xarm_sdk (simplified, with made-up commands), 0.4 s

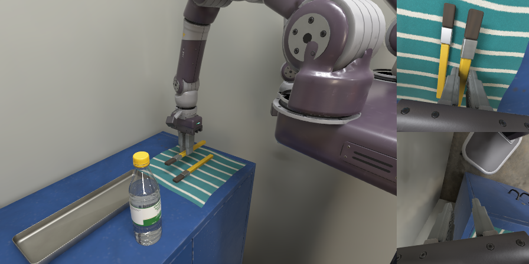R 291 -98 104, 0 0 -100, -71 70 0, 33. L 468 169 60, -1 1 -100, 96 27 0, 17. Base. Camera -122 564 456, 72 -55 -42, -60 -80 2
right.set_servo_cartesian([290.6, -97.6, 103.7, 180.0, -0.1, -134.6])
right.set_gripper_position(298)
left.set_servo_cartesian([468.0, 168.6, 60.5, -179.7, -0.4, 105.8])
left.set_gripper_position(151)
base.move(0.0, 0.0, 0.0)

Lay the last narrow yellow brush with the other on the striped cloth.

right.set_servo_cartesian([290.4, -98.0, 103.7, 180.0, 0.0, -134.6])
left.set_servo_cartesian([475.8, 119.4, 60.4, -179.8, -0.2, 101.1])
left.set_gripper_position(0)
base.move(2.4, 11.9, 4.2)
